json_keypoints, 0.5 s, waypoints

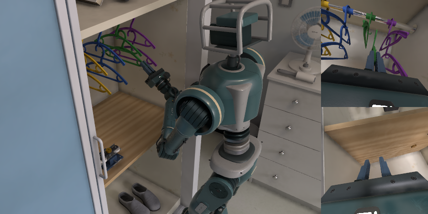R 410 -152 118, 71 19 -67, -16 98 10, 28. L 507 -54 390, 82 -1 57, -1 -100 1, 5. Base. Camera -388 1065 1084, 48 -68 -55, -82 -57 -1
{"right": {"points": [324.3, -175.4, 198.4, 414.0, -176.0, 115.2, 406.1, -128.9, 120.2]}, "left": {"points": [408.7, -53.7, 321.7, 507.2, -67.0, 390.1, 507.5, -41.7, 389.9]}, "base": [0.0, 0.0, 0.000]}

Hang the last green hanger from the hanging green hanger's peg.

{"right": {"points": [324.1, -175.7, 198.2, 413.6, -176.0, 114.8, 405.8, -128.9, 120.0]}, "left": {"points": [409.6, -42.1, 319.3, 507.9, -50.8, 388.3, 507.8, -30.5, 388.0]}, "base": [0.1, 0.1, 0.000]}
